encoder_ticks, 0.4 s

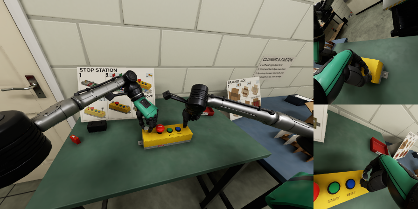R joints 74 76 -62 131 51 -100 92, 451 -315 960, 1 0 -100, 72 -69 0, 8, tips 15 30 124, 16 64 126, 6 43 74, -10 40 66, -22 39 59. L joints 97 -7 -83 44 121 -95 -91, 476 -128 959, -1 -1 -100, 81 58 -1, 8, tips 15 -30 125, 15 -63 126, 6 -43 74, -10 -40 66, -21 -39 60. Torso joints 225. Base. Camera 154 -34 1297, 78 -33 -53, -36 -93 5
2893,2913,1343,3539,2630,912,3095,8,15,30,124,16,64,126,6,43,74,-10,40,66,-22,39,59,3146,1969,1105,2547,3425,966,1011,8,15,-30,125,15,-63,126,6,-43,74,-10,-40,66,-21,-39,60,225,0,0,2048

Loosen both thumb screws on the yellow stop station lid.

2869,3016,1359,3562,2680,1125,2856,0,17,52,116,20,39,116,6,43,69,-10,40,61,-20,39,56,3132,2102,1107,2770,3382,1153,1301,0,17,-50,118,19,-43,119,6,-44,69,-10,-40,61,-20,-40,56,225,0,0,2048
